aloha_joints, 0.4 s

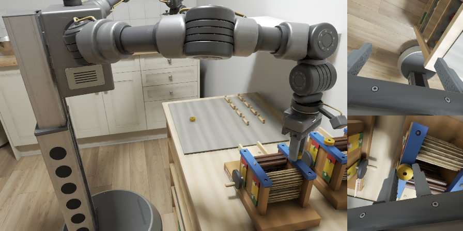R joints 104 54 -121 56 -78 18 -21, 537 -614 156, 0 0 -100, -93 -37 0, 26. L joints 118 34 -125 97 -69 21 149, 552 311 220, 0 0 -100, 0 -100 0, 110. Torso joints 743. Base. Camera 67 -1049 575, 27 85 -46, 95 -32 -5
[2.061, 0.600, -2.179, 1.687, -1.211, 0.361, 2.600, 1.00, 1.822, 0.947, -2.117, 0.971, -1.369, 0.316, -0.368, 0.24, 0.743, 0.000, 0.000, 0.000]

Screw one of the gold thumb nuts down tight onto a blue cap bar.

[2.062, 0.599, -2.179, 1.688, -1.212, 0.362, 2.601, 1.00, 1.819, 0.950, -2.108, 0.970, -1.369, 0.310, 0.612, 0.00, 0.743, 0.000, 0.000, 0.000]
